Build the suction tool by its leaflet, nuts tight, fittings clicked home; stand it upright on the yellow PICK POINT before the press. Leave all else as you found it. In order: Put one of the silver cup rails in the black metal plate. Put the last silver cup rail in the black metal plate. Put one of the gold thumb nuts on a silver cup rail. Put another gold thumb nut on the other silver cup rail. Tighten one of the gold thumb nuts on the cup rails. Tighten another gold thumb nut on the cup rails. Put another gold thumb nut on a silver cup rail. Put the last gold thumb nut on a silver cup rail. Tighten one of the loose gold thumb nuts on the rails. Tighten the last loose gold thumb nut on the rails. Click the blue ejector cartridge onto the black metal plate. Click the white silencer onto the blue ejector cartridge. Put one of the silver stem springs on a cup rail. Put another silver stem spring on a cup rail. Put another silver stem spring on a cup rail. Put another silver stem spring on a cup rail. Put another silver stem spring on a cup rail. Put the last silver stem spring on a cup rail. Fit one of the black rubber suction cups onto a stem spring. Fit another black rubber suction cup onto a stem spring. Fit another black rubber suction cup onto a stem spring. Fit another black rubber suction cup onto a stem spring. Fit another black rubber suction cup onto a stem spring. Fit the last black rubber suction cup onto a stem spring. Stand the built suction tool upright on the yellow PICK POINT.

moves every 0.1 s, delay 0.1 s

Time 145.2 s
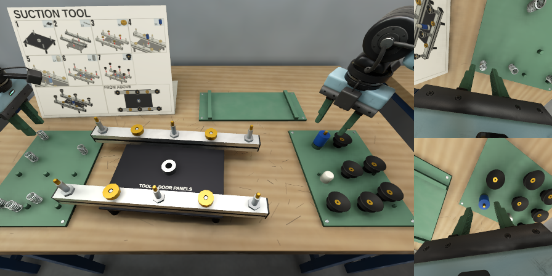C550 R574584332500600500567500426047e624534272 L384591340500600500506500400033e366540264 E500550

R500521499
R500519500
R500514501
R500507500
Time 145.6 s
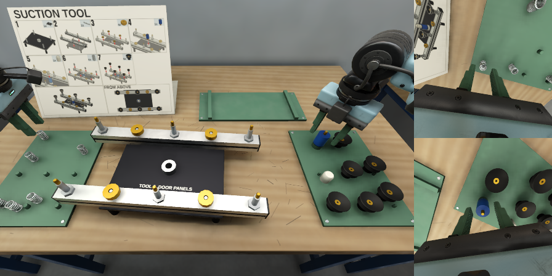C550 R574593331499600500567500426047e624538271 L384591340500600500506500400033e366540264 E500550

R500502500
hold
R500500500500500500460
R500500500500500500460
